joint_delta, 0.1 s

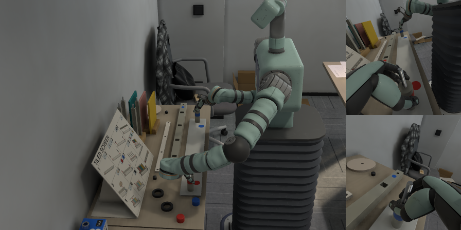R joints -7 16 -22 124 3 -113 151, 363 -279 76, 53 5 -85, 9 -100 0, 19, tips 26 29 101, 17 59 104, 7 62 106. L joints 40 66 -63 80 152 -80 -40, 357 294 72, -50 -17 -85, -31 95 0, 37, tips 16 -14 104, 23 -62 105, 3 -66 105. Torso joints 330. Base. Camera 246 1645 1146, 11 -86 -49, -99 -10 -4

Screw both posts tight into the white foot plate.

R499501498499500503500540t485469502i501510501m497507500 L500501500501500501500510t497504500i496493500m501497500 B500500500
